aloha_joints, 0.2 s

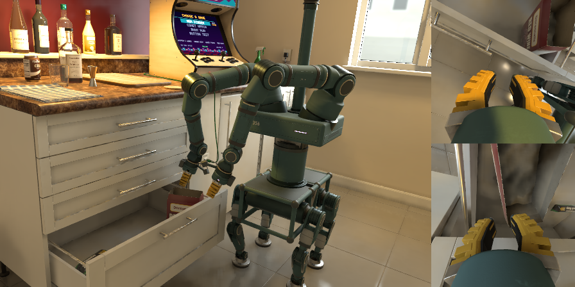R joints 21 86 -35 109 -10 -39 57, 314 -421 266, 20 -25 -95, 90 42 8, 28. L joints -27 89 -6 91 138 8 -4, 451 -150 343, 9 -37 -93, -95 -30 3, 26. Torso joints 11. Camera 1549 598 936, -79 -54 -28, -58 81 6
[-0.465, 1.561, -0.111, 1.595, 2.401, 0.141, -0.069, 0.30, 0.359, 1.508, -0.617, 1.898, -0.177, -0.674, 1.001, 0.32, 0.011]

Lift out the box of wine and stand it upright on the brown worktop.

[-0.466, 1.561, -0.111, 1.594, 2.401, 0.141, -0.069, 0.28, 0.377, 1.551, -0.609, 1.822, -0.174, -0.648, 0.992, 0.30, 0.011]
